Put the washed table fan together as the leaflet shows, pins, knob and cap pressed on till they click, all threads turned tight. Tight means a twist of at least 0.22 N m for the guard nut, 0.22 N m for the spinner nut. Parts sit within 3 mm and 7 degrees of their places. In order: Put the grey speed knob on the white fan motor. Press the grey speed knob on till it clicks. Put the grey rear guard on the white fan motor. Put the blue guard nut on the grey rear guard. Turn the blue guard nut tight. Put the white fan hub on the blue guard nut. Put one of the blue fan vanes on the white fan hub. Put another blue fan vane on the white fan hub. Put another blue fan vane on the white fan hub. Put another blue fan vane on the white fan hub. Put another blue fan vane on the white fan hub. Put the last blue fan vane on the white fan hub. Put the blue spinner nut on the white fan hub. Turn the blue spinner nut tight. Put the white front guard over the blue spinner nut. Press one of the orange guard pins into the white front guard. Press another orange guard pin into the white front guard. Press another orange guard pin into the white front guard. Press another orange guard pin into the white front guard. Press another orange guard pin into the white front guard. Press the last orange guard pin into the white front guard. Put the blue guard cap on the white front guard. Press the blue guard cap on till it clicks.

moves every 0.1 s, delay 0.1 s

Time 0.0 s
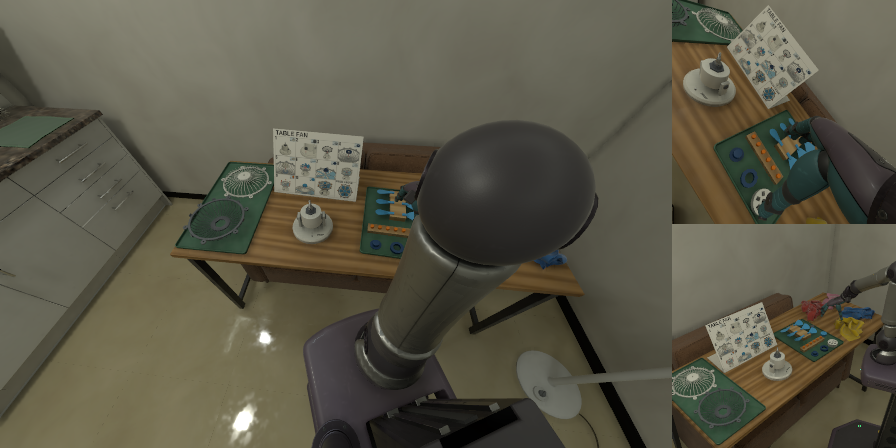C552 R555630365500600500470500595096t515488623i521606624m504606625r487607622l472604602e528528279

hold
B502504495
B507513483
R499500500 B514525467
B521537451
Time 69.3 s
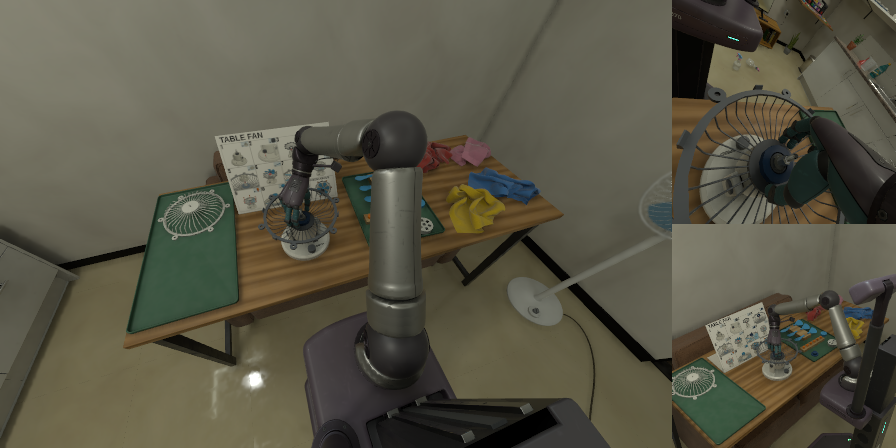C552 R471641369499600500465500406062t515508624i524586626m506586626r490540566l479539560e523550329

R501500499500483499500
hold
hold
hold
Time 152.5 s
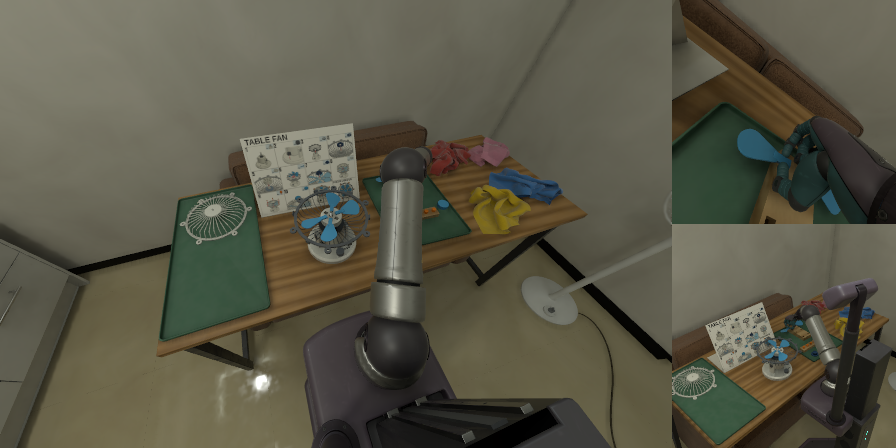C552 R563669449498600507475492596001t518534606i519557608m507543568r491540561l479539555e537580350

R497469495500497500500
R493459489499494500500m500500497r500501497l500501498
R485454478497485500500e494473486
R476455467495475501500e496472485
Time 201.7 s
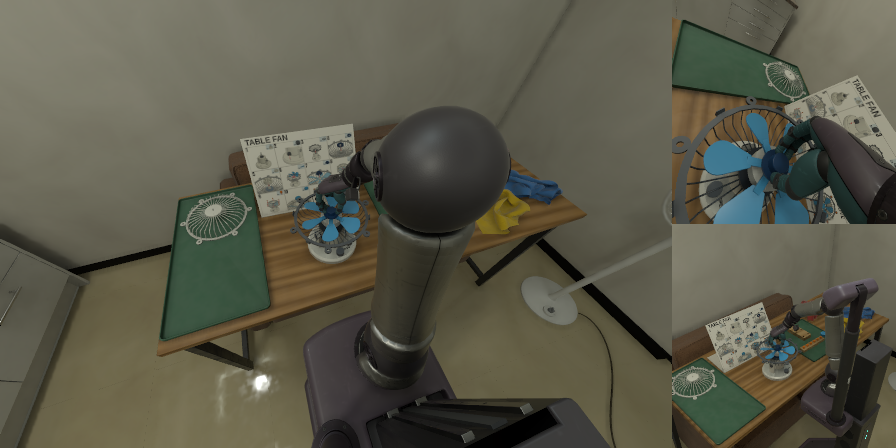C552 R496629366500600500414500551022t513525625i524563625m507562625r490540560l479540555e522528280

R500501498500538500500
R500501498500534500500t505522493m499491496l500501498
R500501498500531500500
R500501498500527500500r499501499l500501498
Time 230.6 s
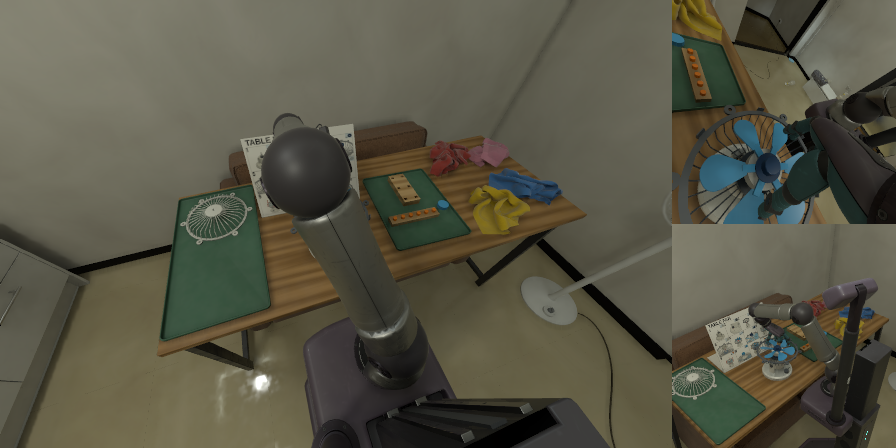C552 R496624366501600499580499440096t515488623i524606624m506605626r490540565l478539559e492541301

R501501500501492501500t500515501i500486501m500488500
R501501499501489501500t500513500i500489500m500488500
R501500499501490501500t500512500i500488500m500488500
R501500499500493500500t500513500i500489500m500488500
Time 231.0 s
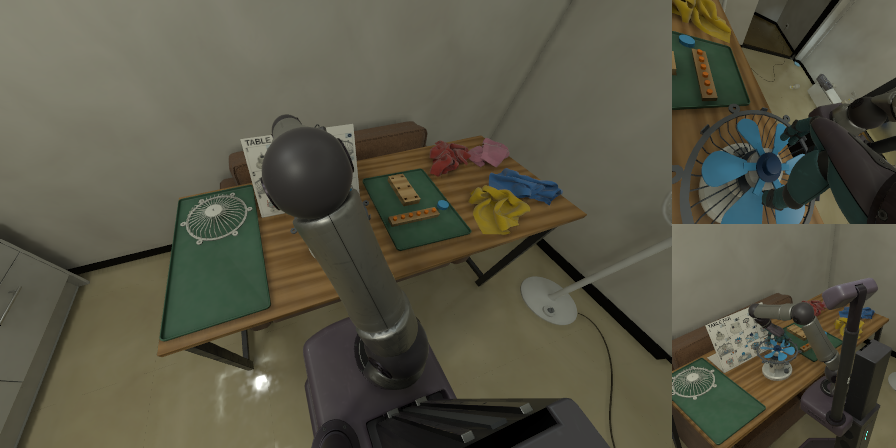C552 R496624366500600500584500446073t515503624i524590626m506592625r490540565l478539559e492540299

Rt500513500i500489500m500488500
Rt500511500i500494500m500488500
Rt500503500i500495500m500495500
Rt500502500i500496500m500496500
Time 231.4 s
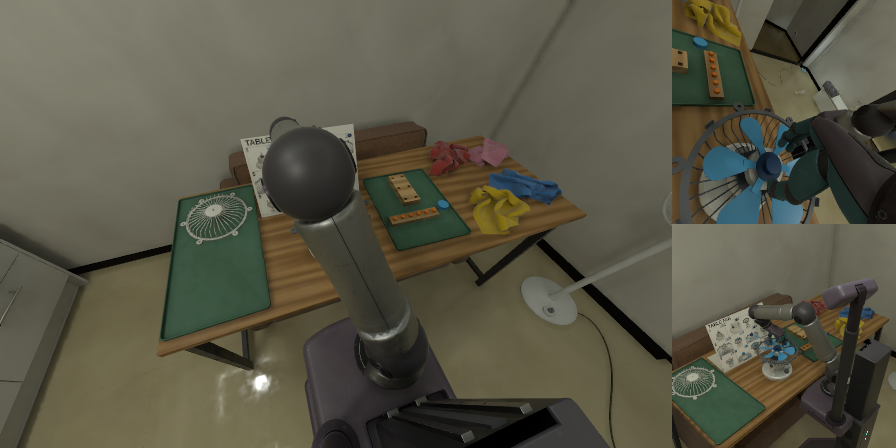C552 R496624366500600500587500451044t515517624i524577626m506576625r490540565l478539559e493540298

Rt500503500
Ri500498499m500497499
R502500500i500499500m500499500
R502507500t500509498i499495499m500495499r500500499l501500499
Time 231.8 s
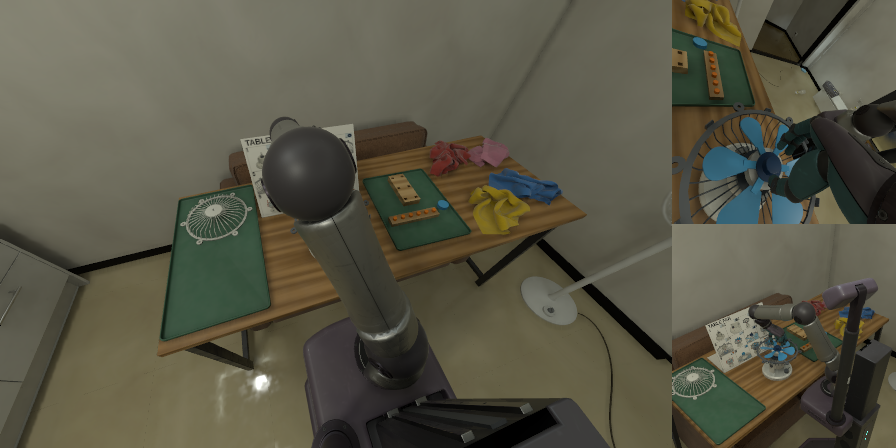C552 R496624366500600500587500451036t515521624i524572625m506572625r490540565l478539559e493540298

R502513499t499500500i500500501m500501500r500500501l501500500
R501517499t500499500i500501500
R501515499t500496501r500500501
hold
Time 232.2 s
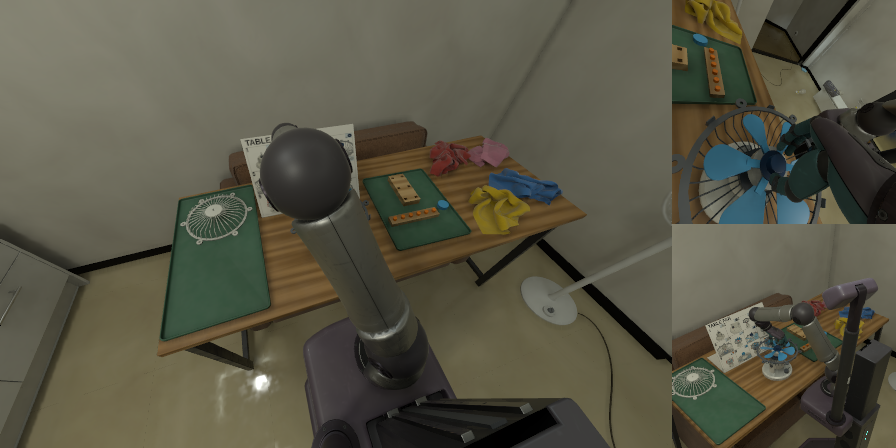C552 R496629366500600500587500451034t515523624i524572625m506572625r490540566l479539559e492540299

R501504499
hold
hold
hold
Rt500506500i500495500m500496500
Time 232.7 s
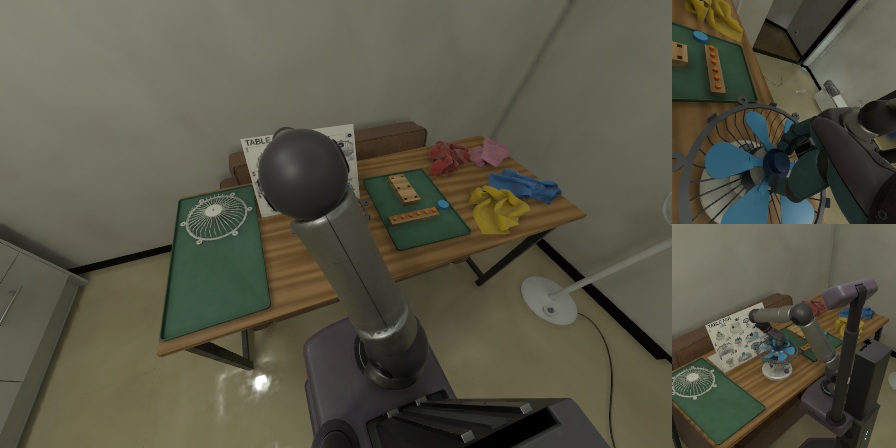C552 R496630366500600500587500451036t515521624i524572625m506573625r490540566l479539559e491541300

hold
Rt500506500m500501500
Rt500502500i500495500
Rt500499500
Rt500508498i500496499m500496499r500500499
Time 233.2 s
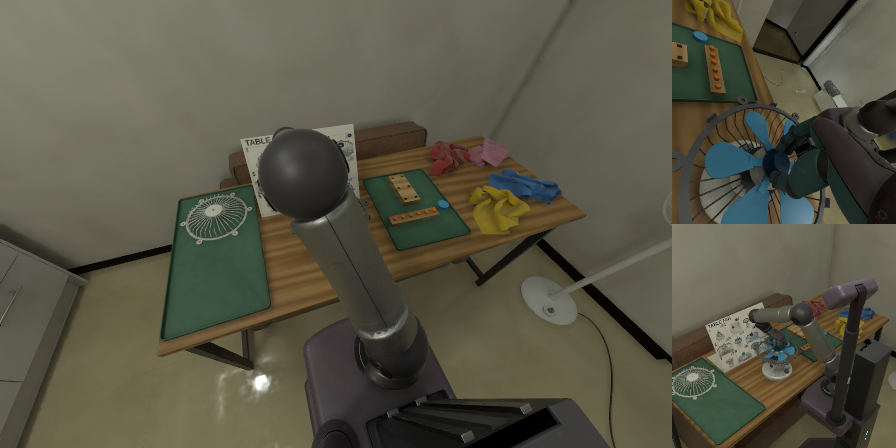C552 R496630366500600500587500451030t515526625i524568626m506574625r490540566l479539559e491541300

Rr500500498l500500499
Rr500500497l500500498
R502501499500497501500t501508498i499496499m500498500l500500498
R502502499500492501500t501509498i499495499m500498500r500501498l500500498
R502502499501480501500t501510498i499494499m500497500r500501498
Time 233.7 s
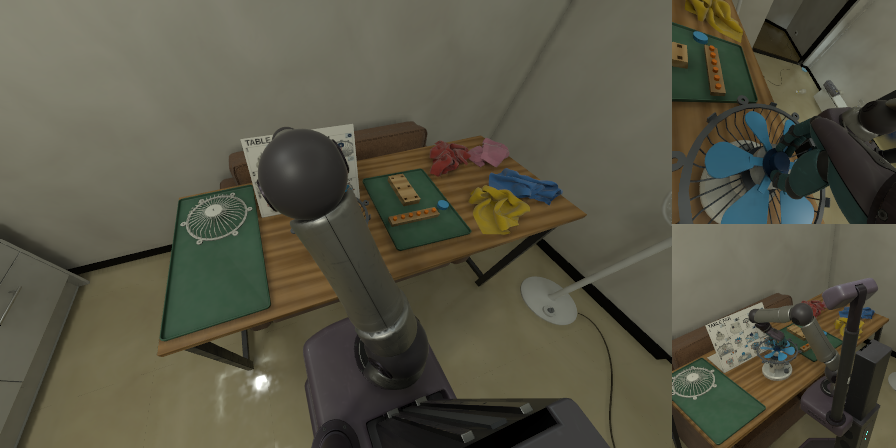C552 R496630366500600500588500452026t515528624i524568625m506569624r490540564l479539557e491541300

R501502500501465500500t501511497r500501498l500501498
R501502499500453500500t500513497i499492498m500497499
R501502499500447500500t499514496i499491498r500500498
R502502498500446499500t498512497i499492498m500498499
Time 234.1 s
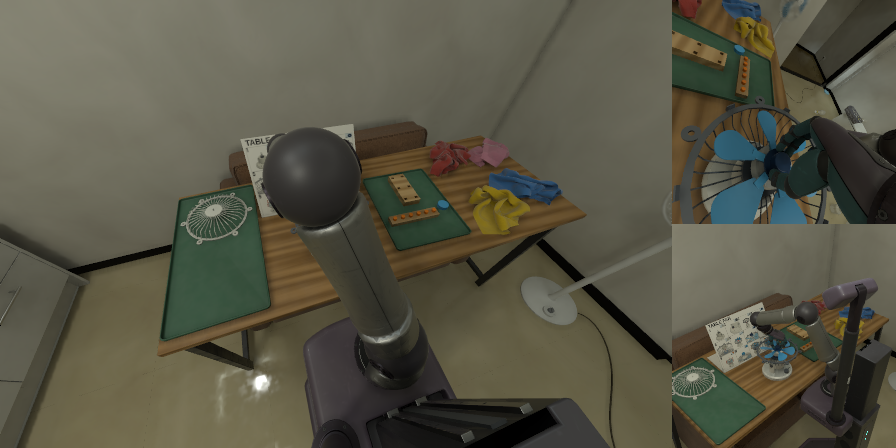C552 R496630366499600501599501484025t518528624i524569626m506568624r490541561l478540555e495537294

R502502497500445499500t495506499i500496499m501500500
R502501497500445499500t494505499i500496499r500500501
R502501497500445499500t493506499i500495499m500499500
R502502496500445499500t492506498i499495499m499498499
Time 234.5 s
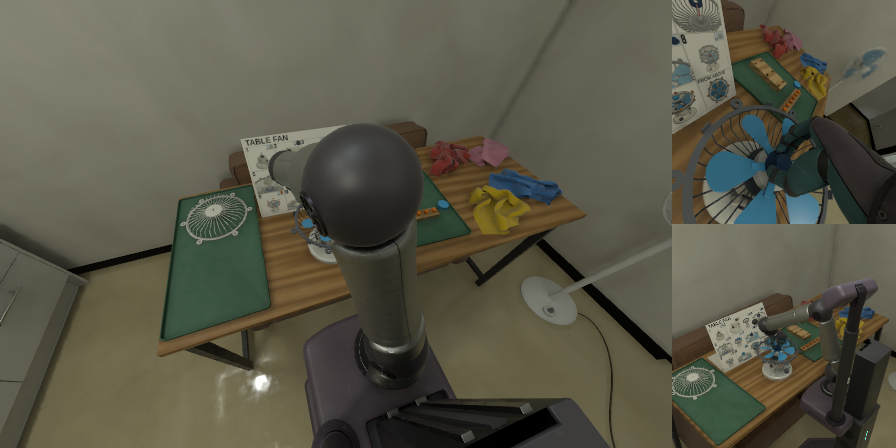C552 R496630367499600500588501547021t523531624i524567625m507568624r490541560l478540555e507531284

R503502496500445499500t492506498m499497499
R504502496500450499500t491507498i499495499m500495499r500500499
R505501496500458499500t493507498m500497500
R506501497500471499500t493507498i500495499m500497500l501500499
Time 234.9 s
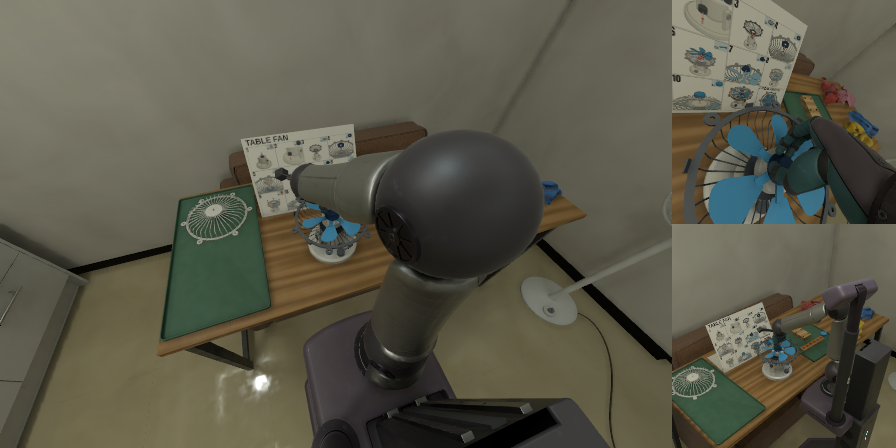C552 R495630367499600500541500591012t524537622i523563625m506565623r490541561l478540555e521528276

R506501498500484500500t492508498i500495499m500497500r500501499
Rt492508498i500494499m500496499
R506501499500498500500t492509497i499494498m500495498r500501499l500500499
Rt492511496i499493498m500493498r500500499
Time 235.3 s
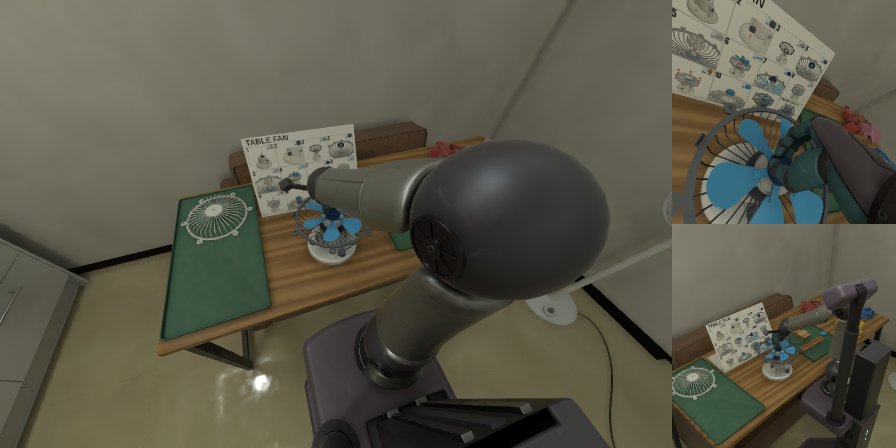C552 R495630366499600500517500599007t525540622i523561625m506564624r490542560l479540554e525528273

hold
Rt493512496i499492498m500493498r500500499l500501499
R505501498t493506498i499496499m500496499
Rt491494501i500503500m500502500r500500502l500500502
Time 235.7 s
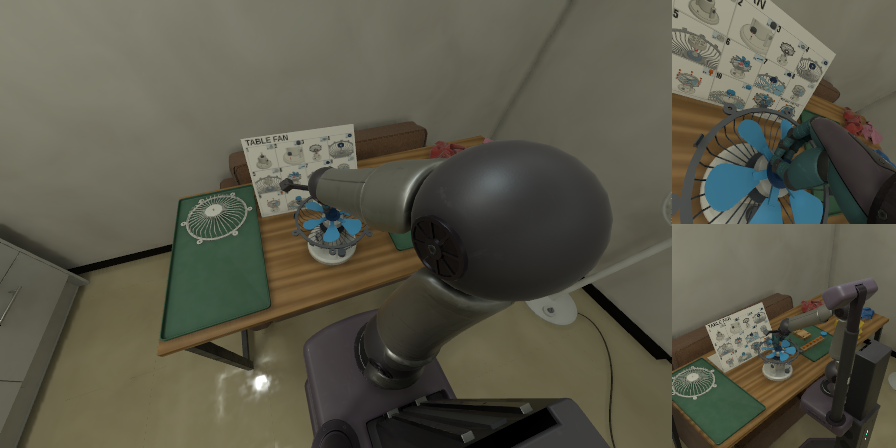C552 R495630366499600501516500599000t525545620i523558624m506561623r490542559l478541553e526528273

R505500498t490481504i500511501m500509502r500500504l501497504
Rt490477504i501514501m501511502r500499504l501498505
R506497498t488475504m501511502l500499504
R506492498t487478502i500505500m500505501r500500502
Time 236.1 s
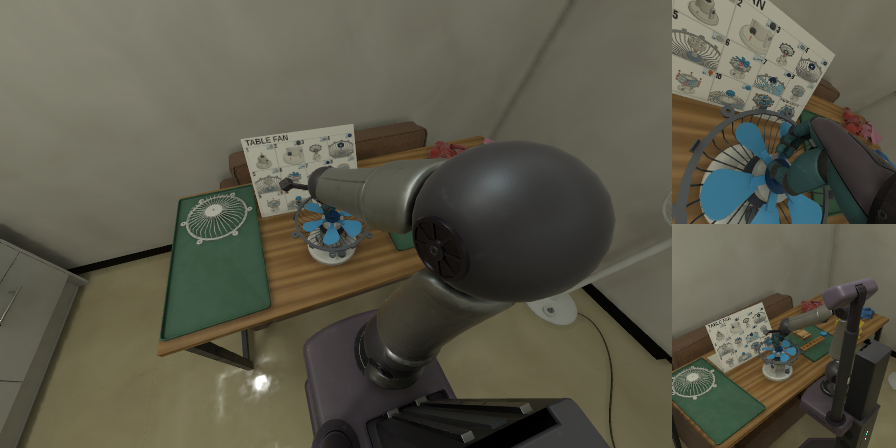C552 R495630367499600501516500599020t524534622i524569625m506570625r490541563l479539557e526528273

R504487497t486479501m500501500r500500502l500500502
R504482497t487482500i500502500
R503484498t488488500r500500502
R503489499t495498500r500499501
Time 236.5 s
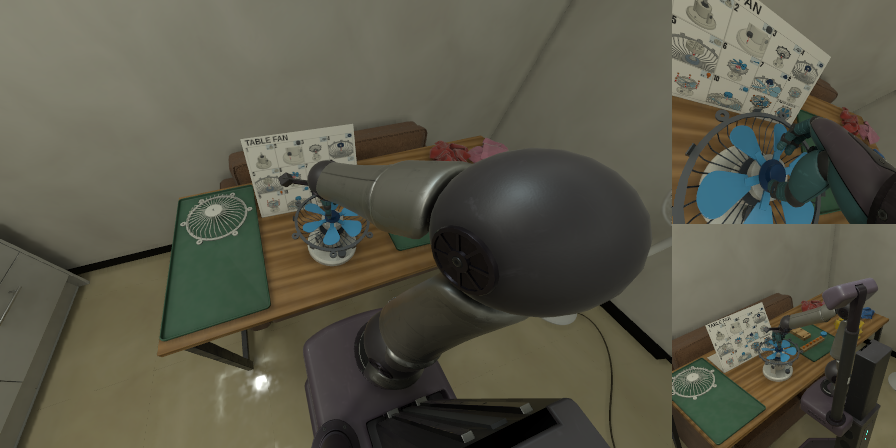C552 R496625366500600500516500599045t511513624i524572625m506573625r490541565l479539560e528528271

R501496500t504508500r500499501
Rt507510500
Rt506508500
hold
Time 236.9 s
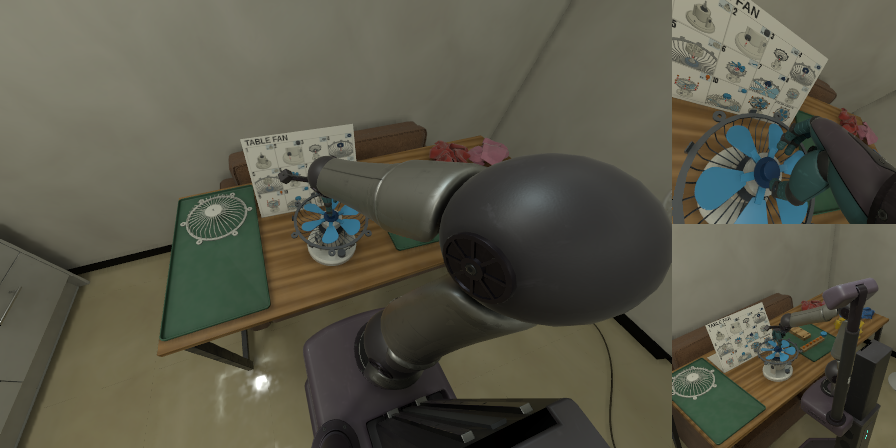C552 R496624366500600500516500599039t513518624i524572625m506573625r490540566l479539560e529528270

Ri500502501m500499500
Rt500493502i498510502m499491496
Rt500481502i496521502m498479479
Rt500472500i495527499m499473460
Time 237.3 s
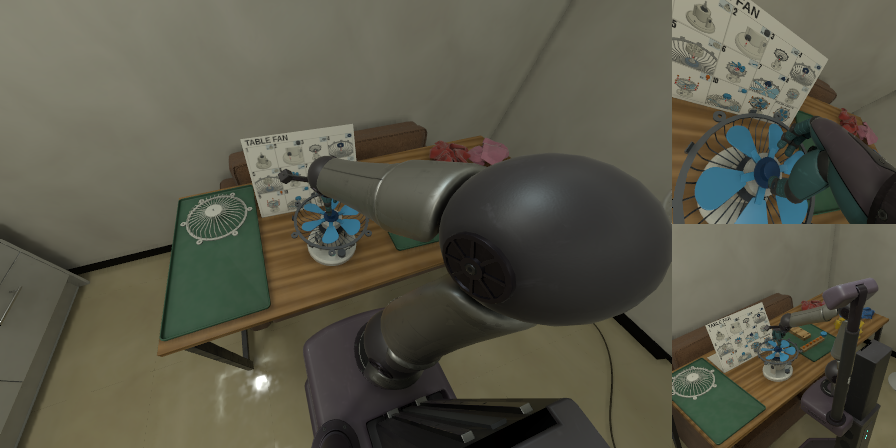C552 R496624366500600500516500599041t515517625i523579627m506567623r490540566l479539560e529528270

Rt500475497i494523496m501481456
Ri495512497m501493472
Rt500493498m501499491
Rm500500497
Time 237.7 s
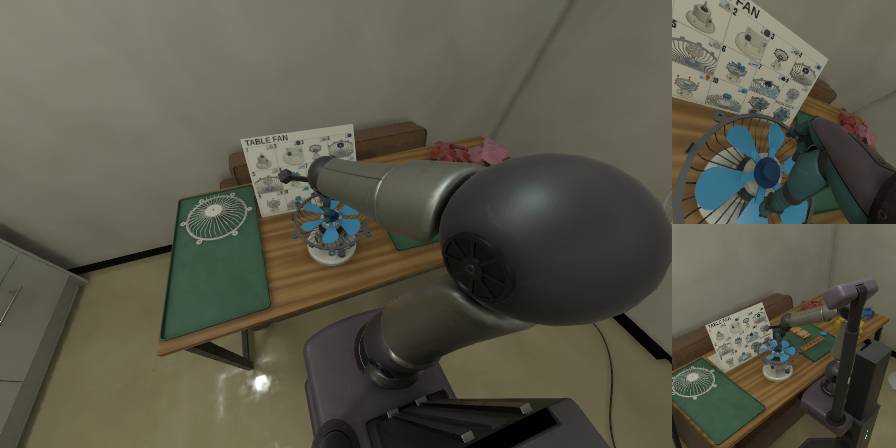C552 R496624366500600500516500599070t515489623i516604624m506543577r490540566l479539560e529528270

Rm500500498
hold
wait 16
R501501499500492500500t500508502i499493502
R501503498500484500500t500510502i499490502
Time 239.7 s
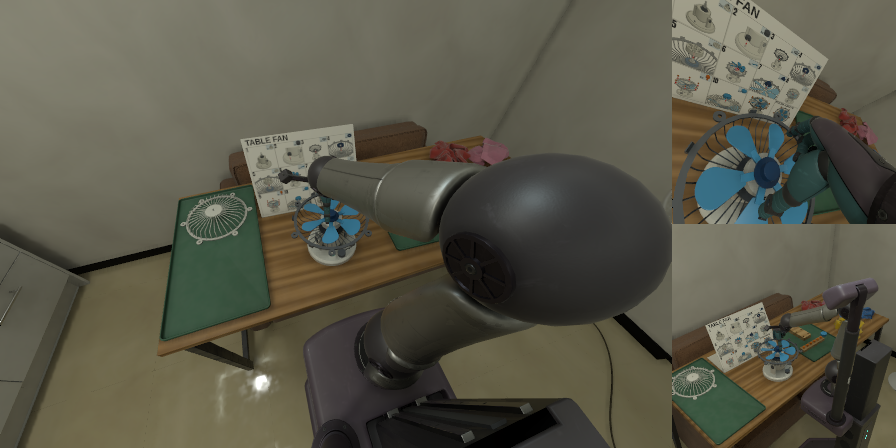C552 R496624366500600500516500599071t515488623i516605624m506544575r490540566l479539560e529528270

R502504497500479500500t500509501i500491501
R502505497500477500500t500505500
R501505497500477500500t500503500i500498500
R501506497500477500500t500507501i500493501m500500499l500500499
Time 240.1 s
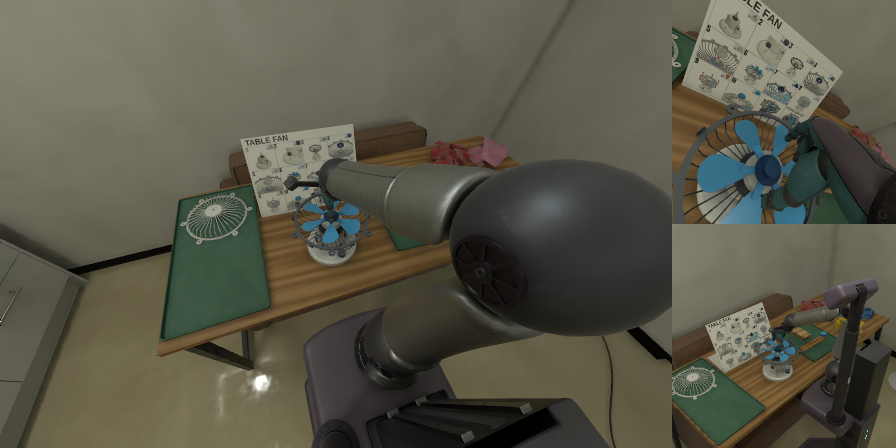C552 R496625365500600500494500600056t515498625i515595625m506544575r490540566l479539560e531528269

R501507497500477500500t500501500i500499500l501500500
R502509497500477500500t500509501i500491501m500500498r500500499l500500499
R501512498500479500500t501517500i501483500m500500497r500500497l501500497
R501515498501483500500t500497499i500503499m500500501r499500500l500500501
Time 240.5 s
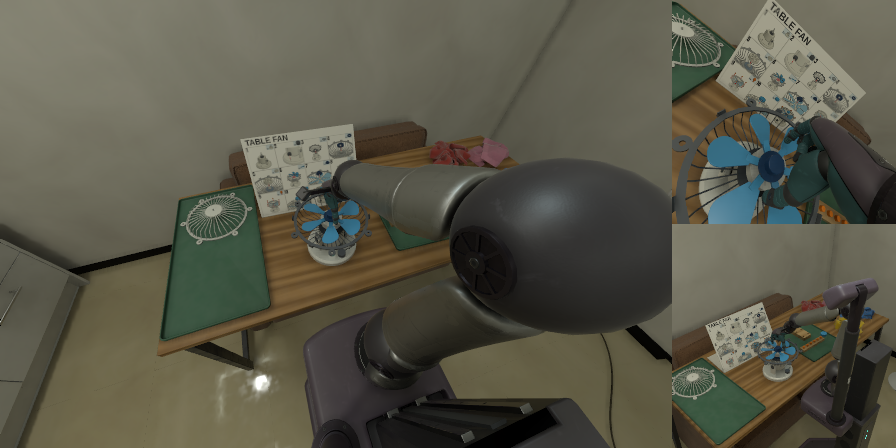C552 R496628364500600499467501594050t515502625i515590626m506544573r490540566l479539559e531528269

R501518499501489500500l500500501
R501518499r500500502
R501513500
hold
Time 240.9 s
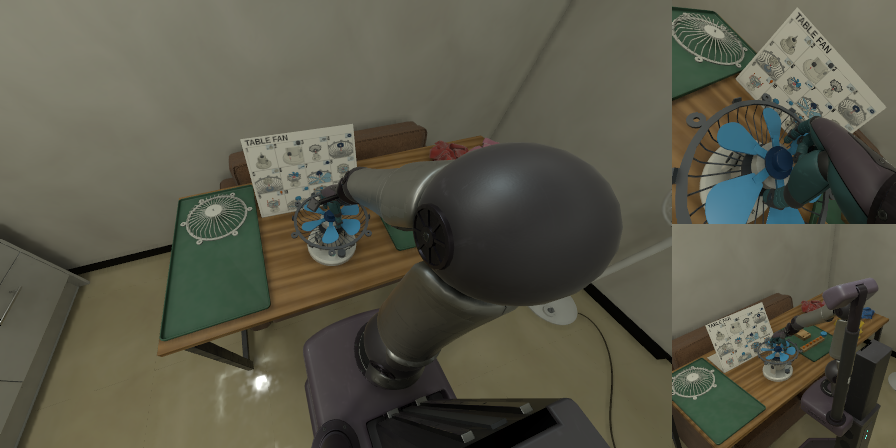C552 R496634364500600500453500588052t515501624i515592625m506543574r490540566l479539559e525528273

hold
R501500499
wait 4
R500500499
R499500499
Rm501500500
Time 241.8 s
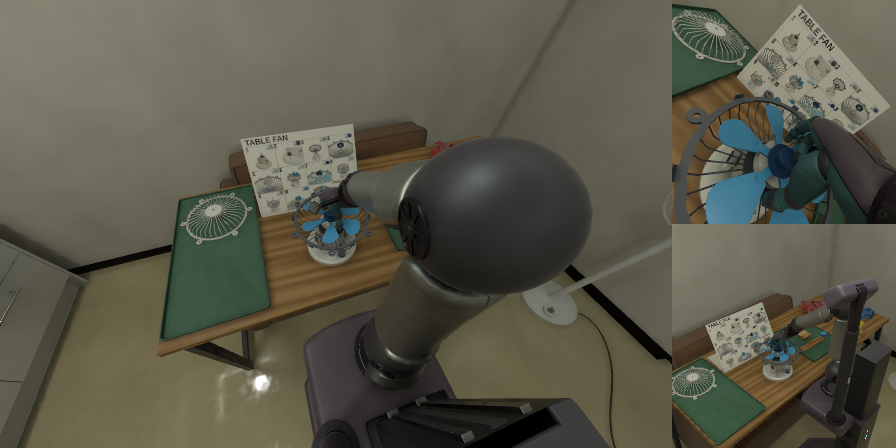C552 R496635364500600500453500588054t515499624i515593625m506544574r490540566l479539559e523528274

hold
hold
Rt500504500i500495498
Rt500507496i500493495m499500500
Ri500493493
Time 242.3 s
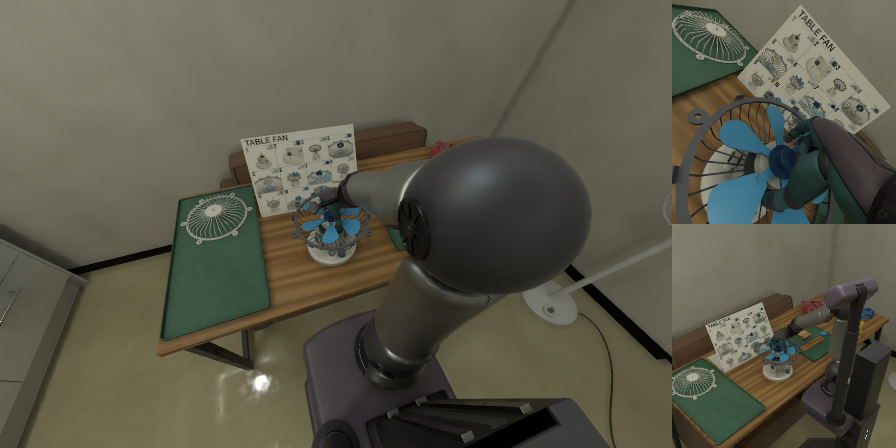C552 R496635364500600500453500588053t515500624i515592625m507544574r490540566l479539559e523528274

Rt500505493i500495492
R501500499t500503495i500501502
Rt500504496i500500501
Rt500506499i500495499m500500499r500500499l500500499
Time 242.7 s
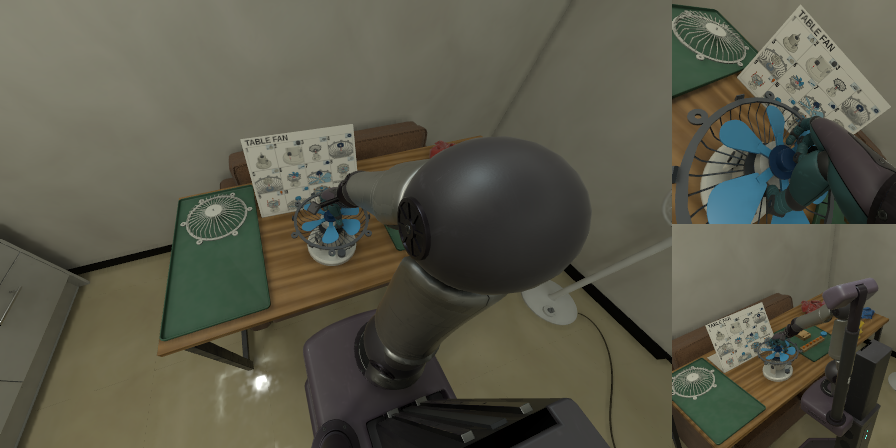C552 R496635364500600500453500588041t515508618i515585618m506544574r490540566l479539559e523528274

Rt500506500i501491496m500500497r500500497l500501498
Rl501500497
Rt500504500m500500497r500500497l501501497
Rt500504500i500495499m500500497r500500497
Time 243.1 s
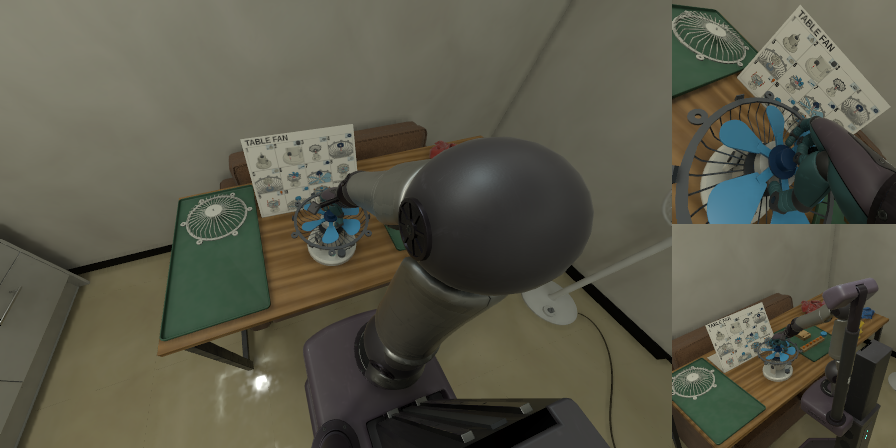C552 R496635364500600500453500588036t515512617i515582617m506544571r490540564l479539557e524528274

R501501499500498500500t500506500i500494499m500500497r500500497l500500498
R501500499500497500500i501493498m500500497r500500497l500500498
R501501499500495500500t500507499m501500497r500500497l500500498
R500501499500494501500
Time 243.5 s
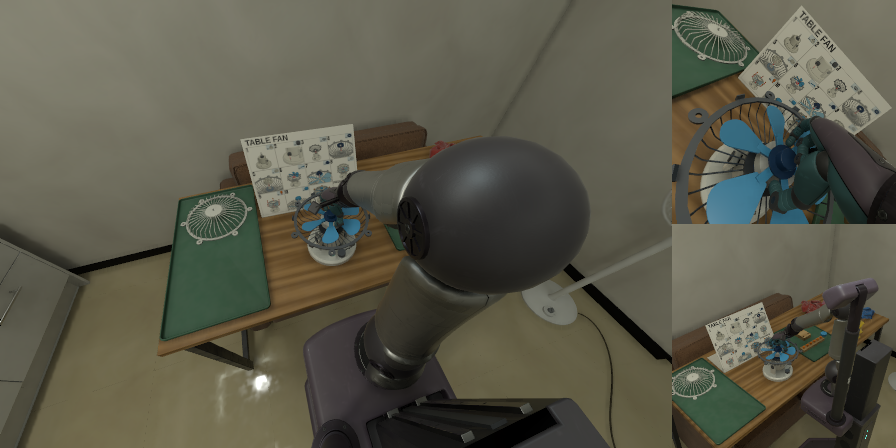C552 R496635364501600500451500587035t516513617i515582617m506544568r490540560l479540555e523528274

R500500499500494501500i501492499m500500497r500501498l500501498
R500500499501495501500
R500500499501496500500
Ri502492498m500501498r499501499l500501499
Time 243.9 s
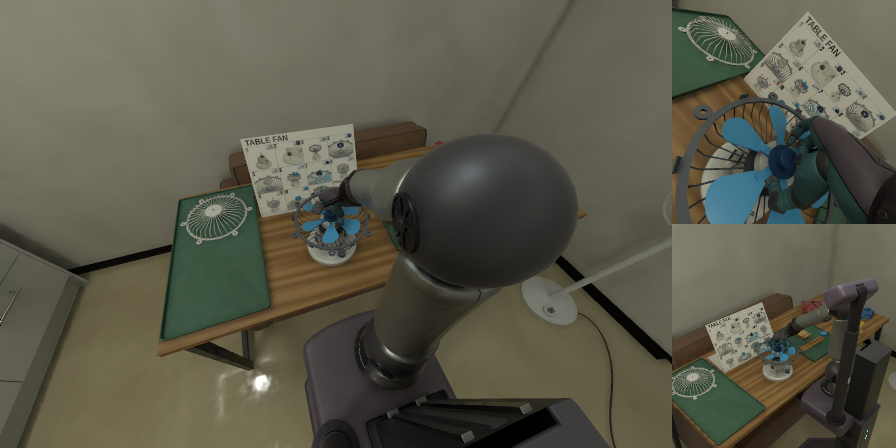C552 R496635364500600500446500584035t517512616i514582616m506544564r491541558l478541552e522528275

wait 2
Rt499503500i501496500
Rt500501500i499500500m500499501r501500500
Rt500498504i499502504l500499500
Rt500496507i499504508
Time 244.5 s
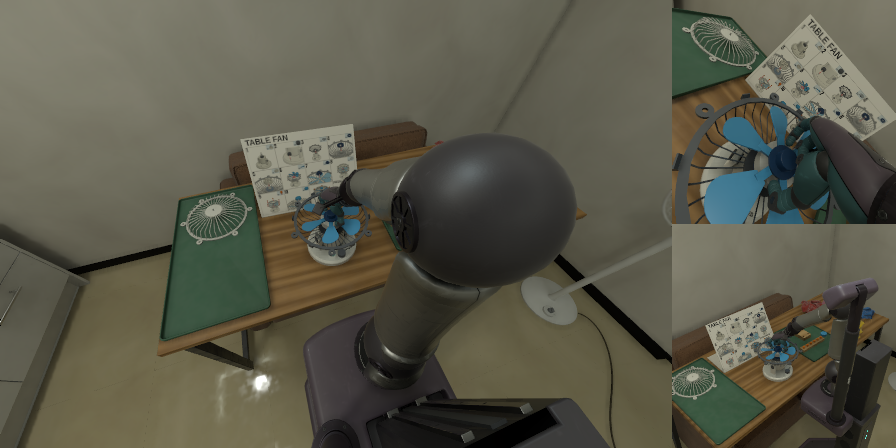C552 R496635364500600500444500583036t517512616i515582616m506544563r490541557l478542551e522528275

Rt495491509i500509509m500500503r500499502l501499502
Rt497487506i501508505m500500506l501498503
Rt495487503m500499507r499499506l501499505
Rt497485499i501502500m500500506r499500504l500500504
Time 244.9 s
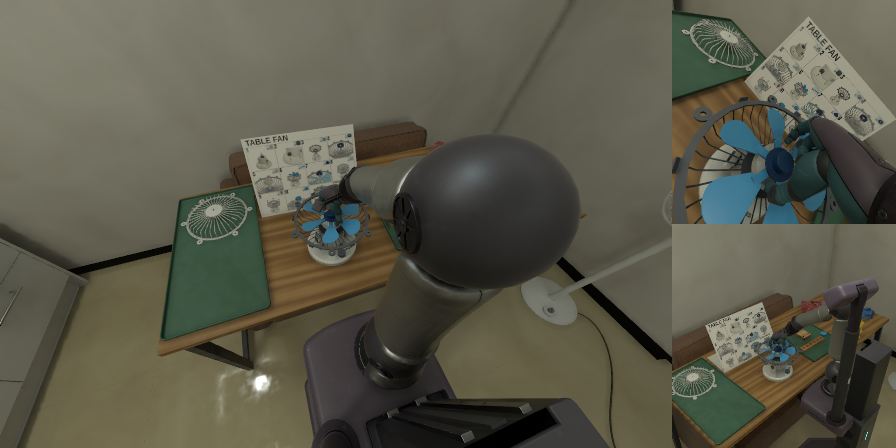C552 R496633365501600500445500583040t518512625i514591625m506544566r491540558l479540553e523528275

Rt499484498m500500505r500500503l500500502
Rt498483497i500501500r500500502l500500502
Rt498481497r500500502
Rt497480498r500500502l500500502
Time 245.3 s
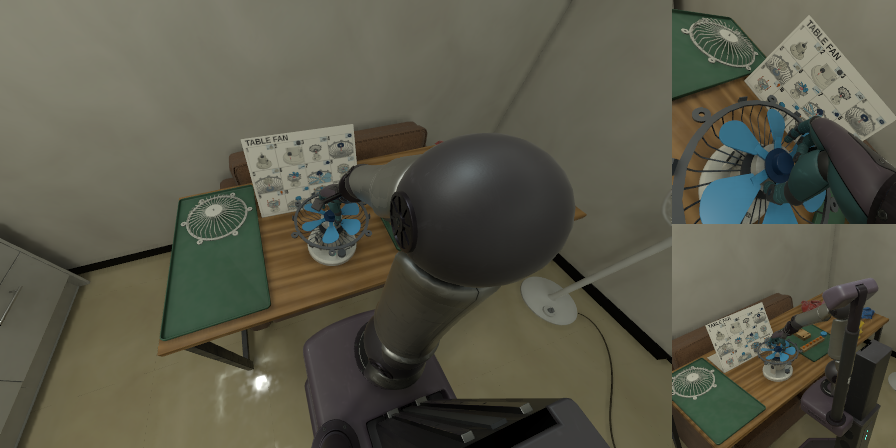C552 R496634365501600499445501583043t519510624i515593625m506543573r490540563l478539557e522528275

Rt499481498r500500502
Rt499500501r500500502
Rt499507502l501500501
Rt498508502
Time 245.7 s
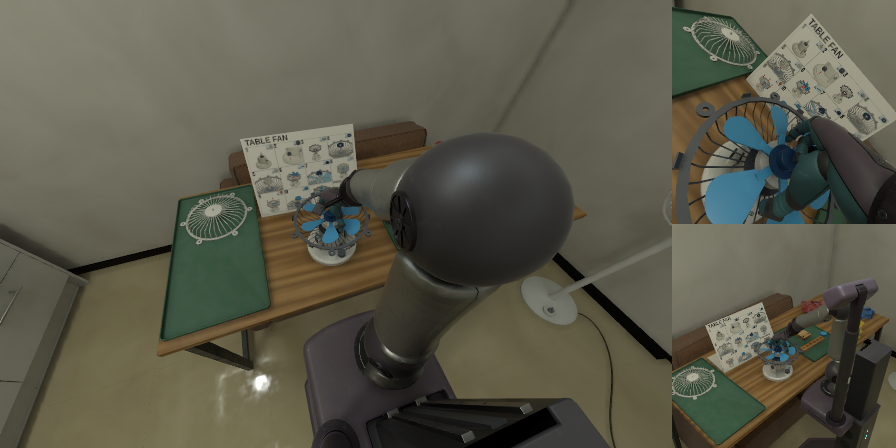C552 R496635364501600500444500583062t516491622i515593625m506543574r490540565l478539559e522528275

Rt499505501
hold
R501493500
R501482500
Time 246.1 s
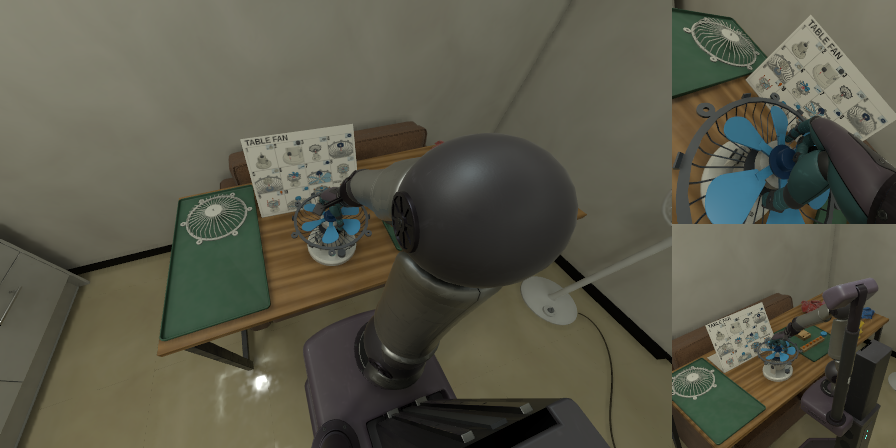C552 R496635364500600500444500583054t515499624i515593625m506543574r490540566l479539560e523528275

R501471500
R501468499
R501473499
R501485499
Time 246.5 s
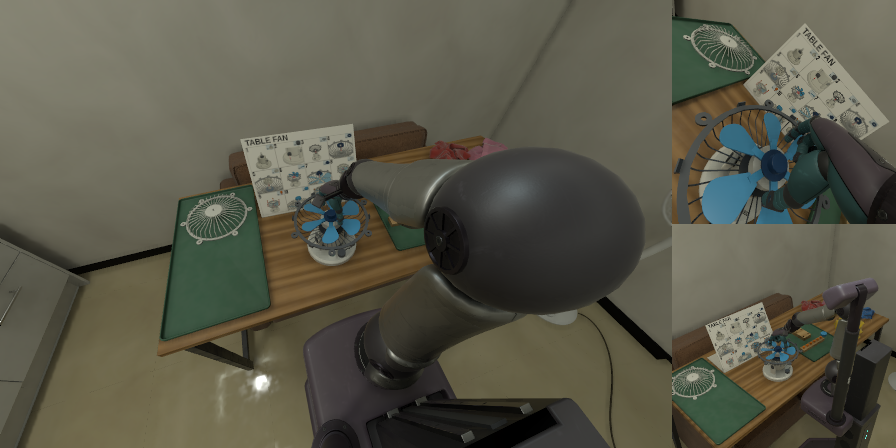C552 R496627364500600501444500583054t515499624i515594625m506543574r490540566l479539560e529528270

hold
R501499500
hold
hold
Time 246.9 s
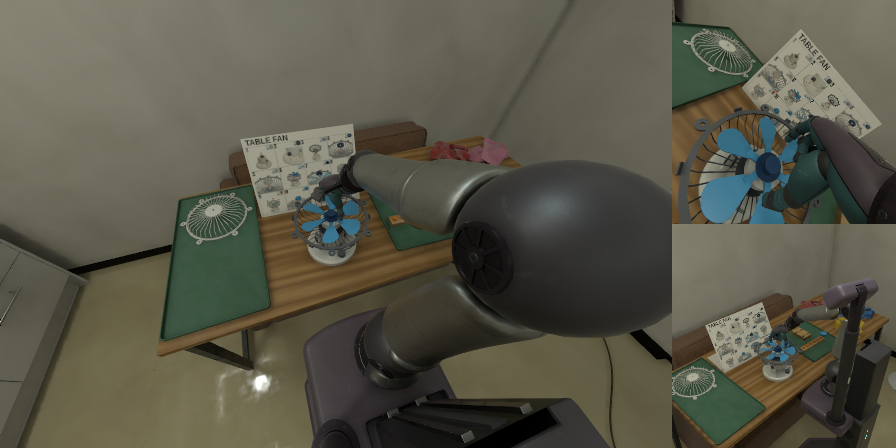C552 R496624364500600500444500583054t515499624i515594625m506543574r490540566l479539560e531528268

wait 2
Rt500499500i501502500m500500504
Rt500496500i504506500m499505523
Rt500492499i506510499m498522542
Rt500490499i507509499m499555545
Ri505506499m499553528
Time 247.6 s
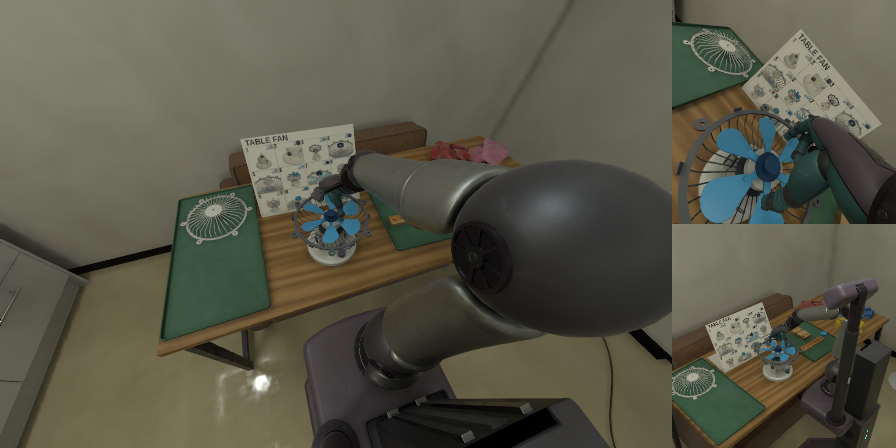C552 R496624364500600500444500583063t515495624i518600625m505547598r490540566l479539560e531528269

Rm502541508
Rm502518500
hold
hold
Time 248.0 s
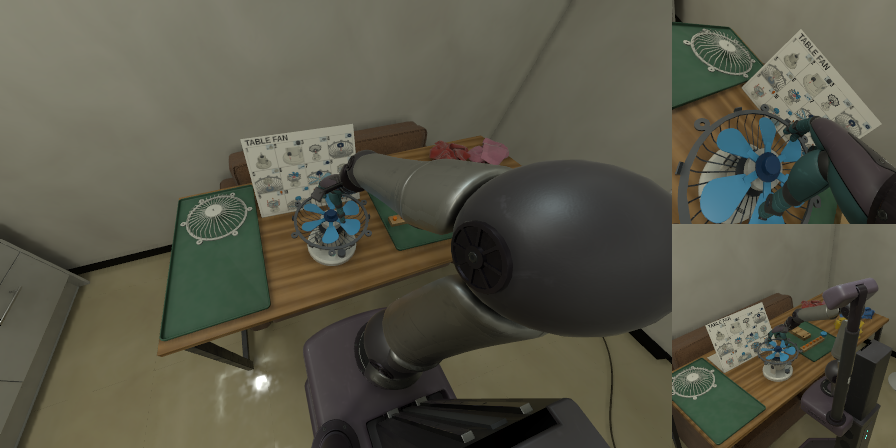C552 R496624364500600500444500583096t515488623i523606624m506604625r490540566l479539560e531528269

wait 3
R500500500500504500500t500510501i500492501m500494499
R500500500500509500500t500516501i500484501m500488499
R500500499500515500500t500515501m500488500
R501500499500519500500t500512500i500488500m500487500
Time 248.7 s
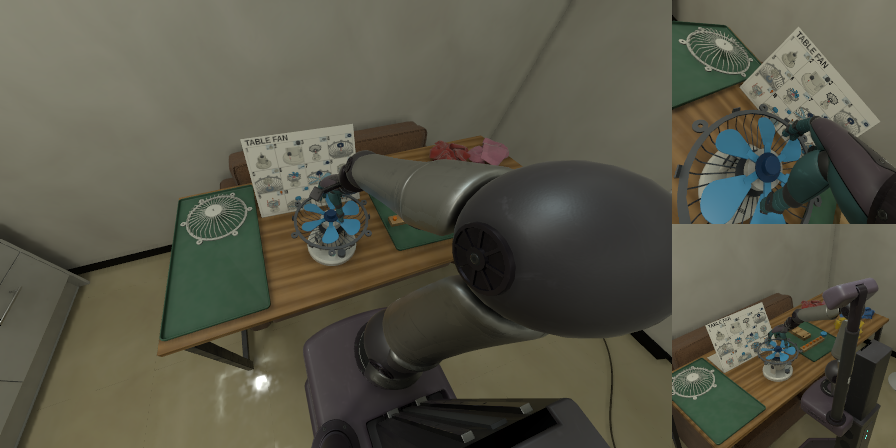C552 R496624364500600500448500585087t515497624i523597625m506600625r490540566l479539560e532528268

R501501500500520500500t500514500i500488500m500487500
R500501501500520500500t500514500i500488500m500488500
R500501500500517501500t500513500i500488500m500488500
R500500500500514501500t500503500i500495500m500488500
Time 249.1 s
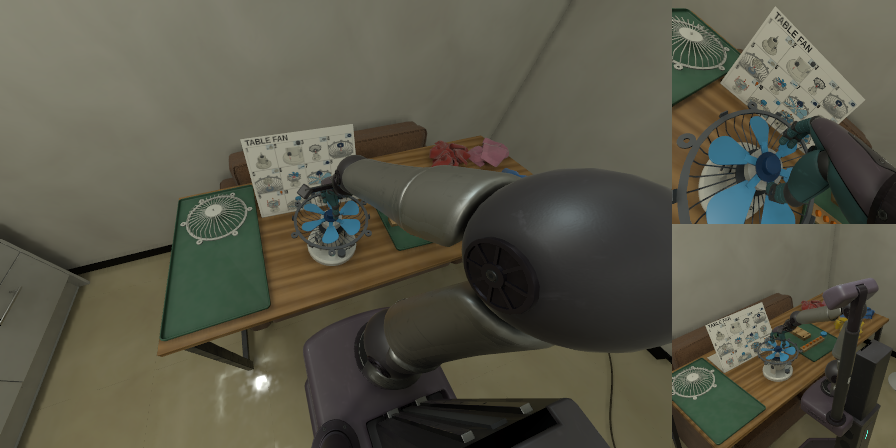C552 R496624364501600500468500595054t515514624i523581625m506584625r490540566l479539560e532528267

R501500500500509500500t500502500i500495500m500495500
Rt500502500m500495500
Rm500500499
Rm500498500
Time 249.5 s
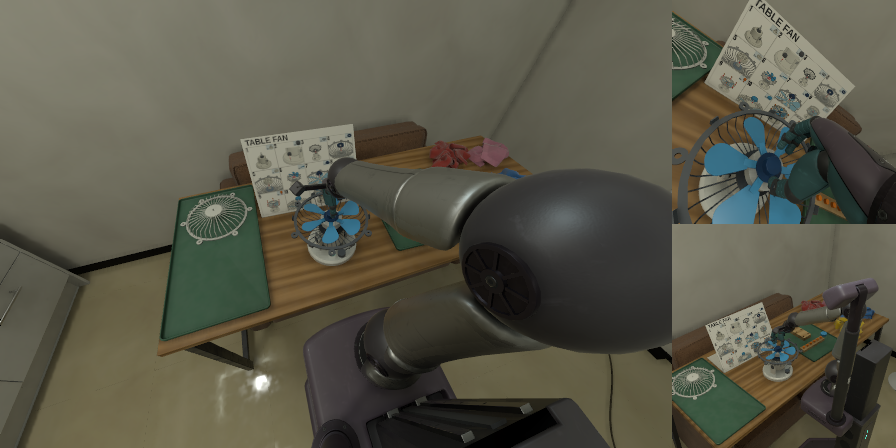C552 R496624364500600500481500598040t515519624i523573625m506574625r490540566l479539560e532528267

Rt500503500i500498500m500498500
R501501499t500501500i501500500m500501501
R501507499m500499500
R501513499i500501500
R501516500m500499500
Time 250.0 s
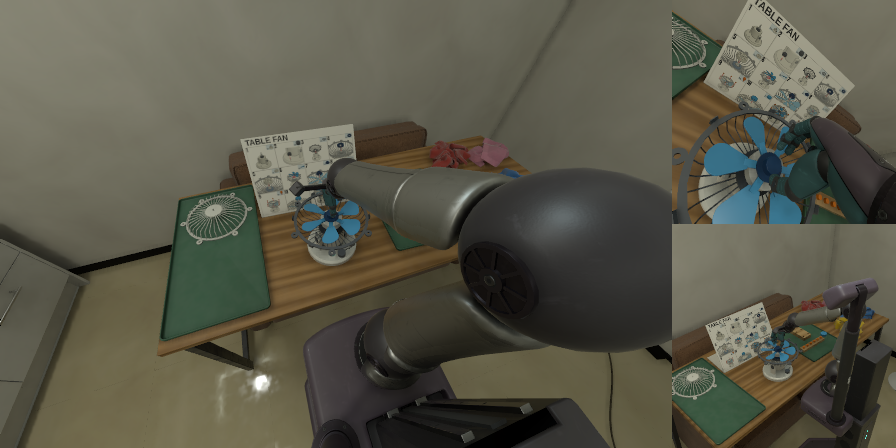C552 R496626364500600500481500598036t515522624i524572625m506573625r490540566l479539560e531528268

R501515500
hold
hold
hold
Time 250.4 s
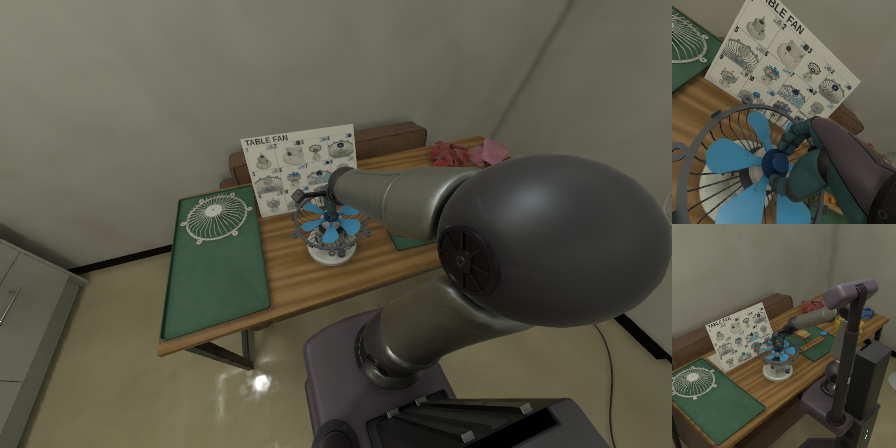C552 R496630364500600500481500598035t515522624i523572625m506572625r490540566l479539560e529528270

hold
R500500500
Rt500505500i500495500m500495500
hold
Rt500505500i500495500m500498500
Rt501500500i500495500m500501500
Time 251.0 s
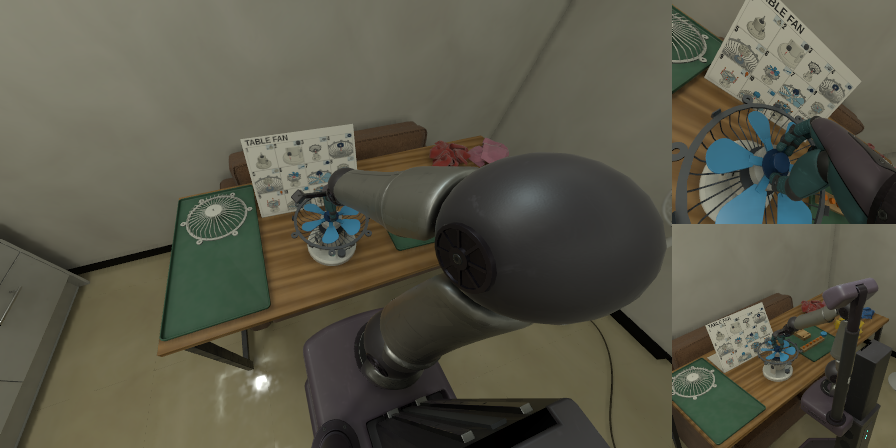C552 R496630364500600500481500598030t515525625i523569625m506571626r490540566l479539560e529528270

Ri500495500
Rt500502499i500499499m500498499
Rt501513497i499495498m500493498r500500498l500500499
Rt502523493i499490497m500488496r500500497l500500497
Rt503530490i498486496m500485495
R500501499t502522493i499489497m500489496r500500497l501500497
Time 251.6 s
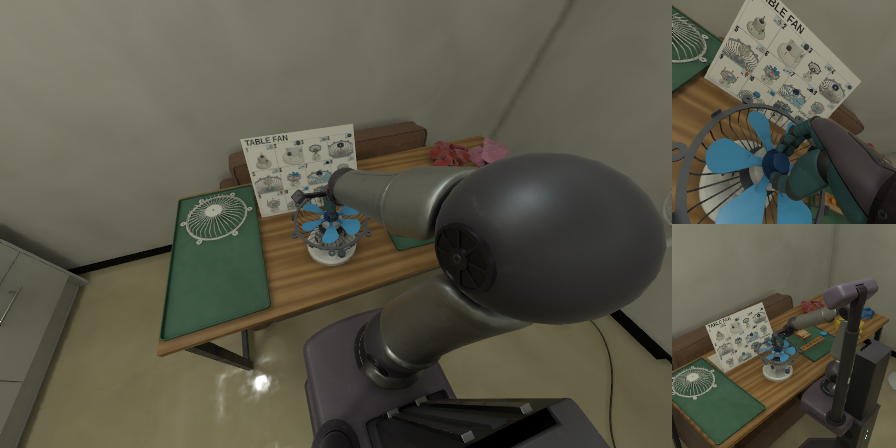C552 R496630364500600500481500598028t515525624i524567625m506571625r490540565l479539558e529528270

Rt502521494i498490497r500500497
R500502499t502522493i498489497m499488496l501501498
R500503499t502525492i498488497m499487496r500500497l500500498
Rt503528491i498486496m500486495l500500498
Rt503529490m500485495r500501497l500500498
